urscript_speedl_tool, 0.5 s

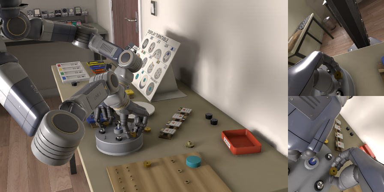R -48 530 1021, 0 100 0, 74 0 67, 19, tips 15 29 124, 24 64 125, 6 62 125, -10 43 56, -22 41 51. L -148 531 1108, 0 100 0, 73 0 68, 19, tips 15 -30 125, 23 -64 126, 6 -63 125, -10 -42 58, -22 -41 53. Base. Camera 596, -1 36 93, 100 2 0

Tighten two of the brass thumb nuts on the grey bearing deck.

speedl(in_tool([0.000, 0.003, 0.001, 0.00, 0.01, -1.34]), a=5) # right
rq_move(186) # right
set_thumb([0.000, -0.007, 0.000]) # right
set_index([0.000, 0.004, 0.000]) # right
set_middle([0.000, 0.010, 0.000]) # right
set_ring([0.001, -0.003, 0.012]) # right
set_little([-0.001, -0.004, 0.010]) # right
speedl(in_tool([0.002, 0.002, 0.002, -0.01, 0.01, -1.33]), a=5) # left
rq_move(180) # left
set_thumb([0.001, 0.007, 0.000]) # left
set_index([0.001, -0.007, 0.000]) # left
set_middle([0.000, -0.008, 0.000]) # left
set_ring([0.000, 0.001, 0.004]) # left
set_little([-0.001, -0.002, 0.001]) # left
set_base([0.000, 0.000, 0.000])
